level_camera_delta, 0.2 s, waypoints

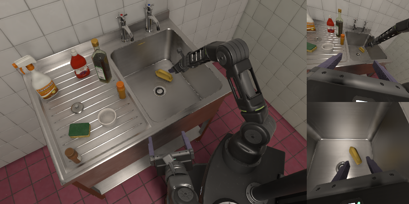R 145 1061 869, -25 83 50, 75 -16 65, 60. L 58 732 272, -10 50 86, 99 -7 16, 110. Camera 1265, 1 87 50, 100 -1 0

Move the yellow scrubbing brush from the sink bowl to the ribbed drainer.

R470570530505477486500 L499500500500500500500
